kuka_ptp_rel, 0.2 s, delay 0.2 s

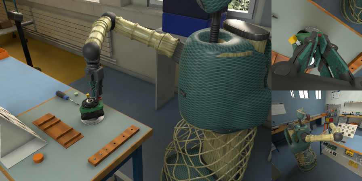R joints 113 47 79 118 -73 -88 -153, 626 -142 128, 0 0 -100, -68 73 0, 7. Torso joints 510. Base. Camera 791 950 805, -28 -80 -53, -94 35 -3

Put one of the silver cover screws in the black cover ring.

PTP_REL {A1 -0.05, A2 0.01, A3 -0.09, A4 0.04, A5 -0.09, A6 0.09, A7 0.01}
GRIP(0.0)
